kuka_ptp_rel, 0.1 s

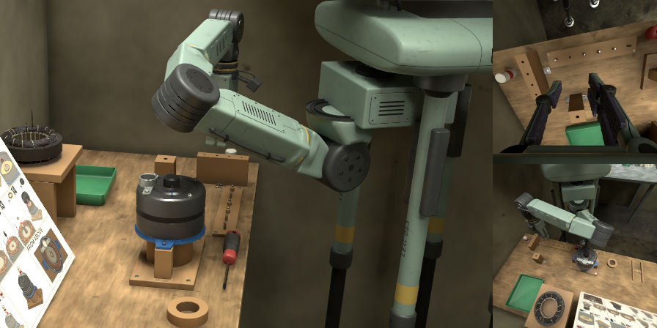R joints -12 112 61 129 54 97 90, 376 -268 163, 0 1 -100, 56 83 1, 44. Torso joints 598. Base. Camera 954 1372 768, -34 -87 -36, -94 34 6

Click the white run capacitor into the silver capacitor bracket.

PTP_REL {A1 4.28, A2 0.40, A3 2.58, A4 -1.61, A5 1.46, A6 -1.15, A7 -1.82}
